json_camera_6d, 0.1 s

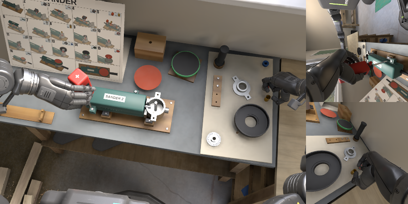R 404 -22 1188, -15 44 88, -53 -79 30, 8, tips 18 31 106, 18 63 108, 7 44 74, -10 40 66, -21 39 60. L -207 -32 966, 47 -25 85, -74 -63 22, 35, tips 17 -21 124, 22 -72 125, 4 -72 125, -12 -71 121, -27 -88 110. Base. Camera 1143, 0 -36 -93
{"right": {"position": [0.404, -0.022, 1.188], "rotation": [-0.833, 0.426, -0.353, -0.533, -0.789, 0.305], "gripper": 0.008, "thumb": [0.018, 0.031, 0.106], "index": [0.018, 0.063, 0.108], "middle": [0.007, 0.044, 0.074], "ring": [-0.010, 0.040, 0.066], "little": [-0.021, 0.039, 0.060]}, "left": {"position": [-0.207, -0.032, 0.966], "rotation": [-0.483, 0.731, 0.483, -0.741, -0.635, 0.221], "gripper": 0.035, "thumb": [0.017, -0.021, 0.124], "index": [0.022, -0.072, 0.125], "middle": [0.004, -0.072, 0.125], "ring": [-0.012, -0.071, 0.121], "little": [-0.027, -0.088, 0.110]}, "base": [0.000, 0.000, 0.000]}

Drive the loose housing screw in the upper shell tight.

{"right": {"position": [0.404, -0.023, 1.189], "rotation": [-0.833, 0.426, -0.354, -0.533, -0.789, 0.306], "gripper": 0.008, "thumb": [0.018, 0.031, 0.106], "index": [0.018, 0.063, 0.108], "middle": [0.007, 0.043, 0.074], "ring": [-0.010, 0.040, 0.066], "little": [-0.021, 0.039, 0.059]}, "left": {"position": [-0.185, -0.050, 0.950], "rotation": [-0.491, 0.724, 0.485, -0.729, -0.646, 0.226], "gripper": 0.021, "thumb": [0.020, -0.064, 0.106], "index": [0.021, -0.049, 0.118], "middle": [0.004, -0.059, 0.121], "ring": [-0.011, -0.065, 0.120], "little": [-0.027, -0.088, 0.110]}, "base": [0.000, 0.000, 0.000]}
